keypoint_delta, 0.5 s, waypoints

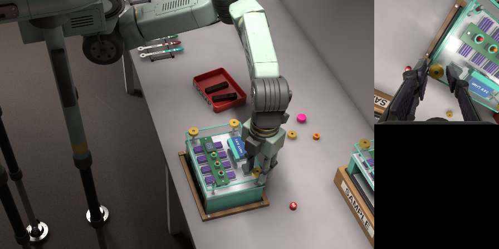R 172 1009 801, 0 100 0, -74 0 67, 33. Base. Camera 1135, 0 73 68, 100 0 0

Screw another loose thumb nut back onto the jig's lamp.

R500499500490500514509500486 B500500500
